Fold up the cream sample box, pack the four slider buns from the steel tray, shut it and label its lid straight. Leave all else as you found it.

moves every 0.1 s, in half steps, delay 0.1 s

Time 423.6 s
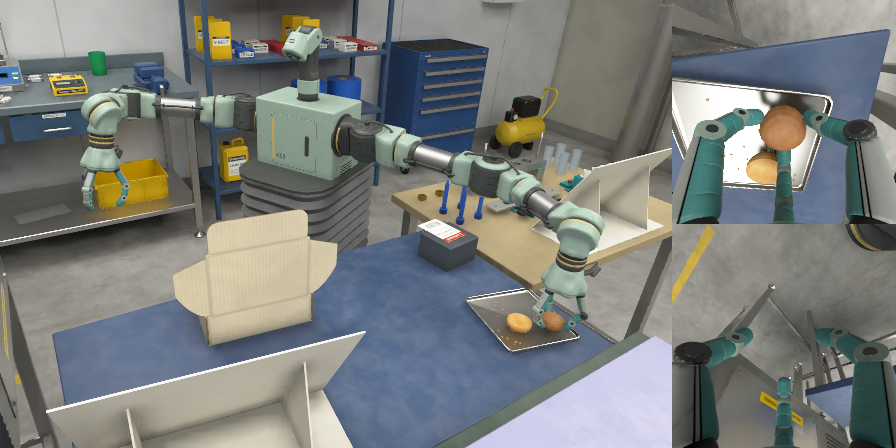C529 R349662564488598483580500441079t500452646i541524646m459524646e345617642 L633687488499600500581501442050t500532647i530483647m472484646e602626551

L499448504
hold
hold
L499494502
hold
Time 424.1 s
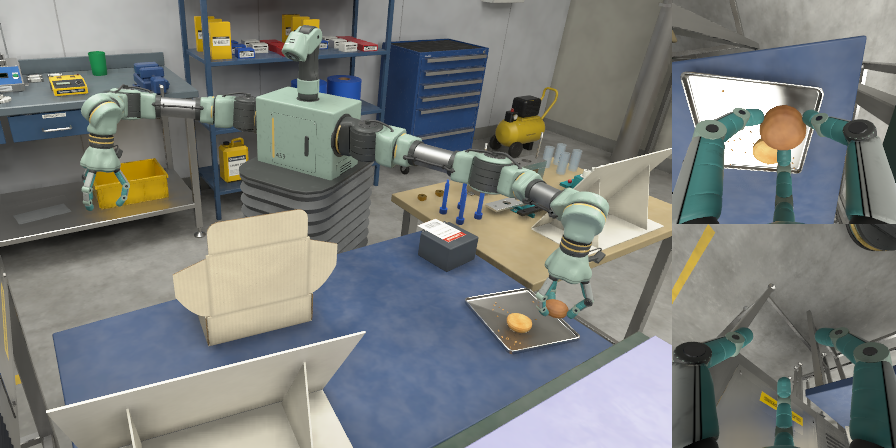C529 R348662564488598483580500441079t500452646i541524646m459524646e345617642 L633680488499600500581501442050t500532647i530483647m472484646e602625551

hold
hold
L499496504
hold
hold
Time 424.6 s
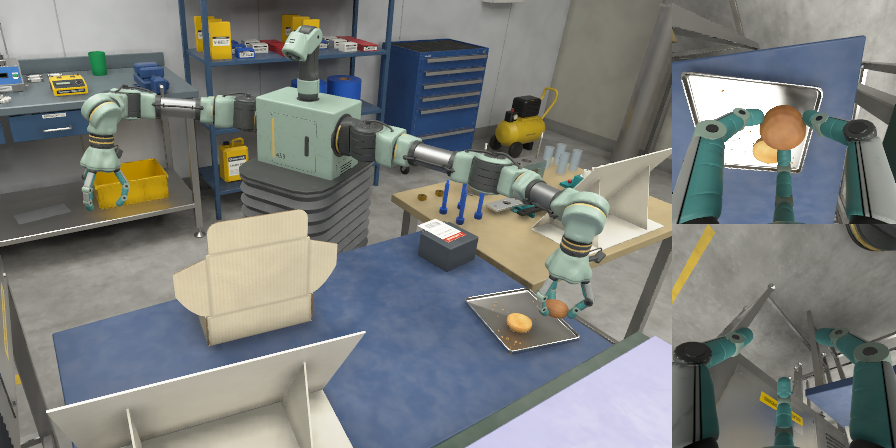C529 R349662564488598483580500441079t500452646i541524646m459524646e345617642 L633679488499600500581501442050t500532647i530483647m472484646e602625551

hold
hold
hold
hold
hold
